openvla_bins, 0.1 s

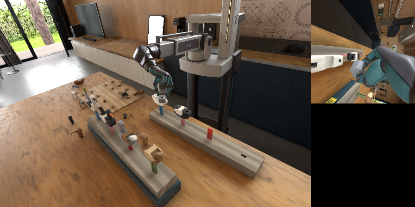R 37 -50 826, -1 99 -14, 98 -1 -18, 26, tips 15 25 122, 24 65 123, 7 66 123, -8 29 64, -17 31 56. Base. Camera 1541, -11 -83 -54

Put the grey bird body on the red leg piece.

142 131 122 126 116 120 29 128 128 128 128 128 128 128 128 128 128 128 128 128 128 128 128 128 128
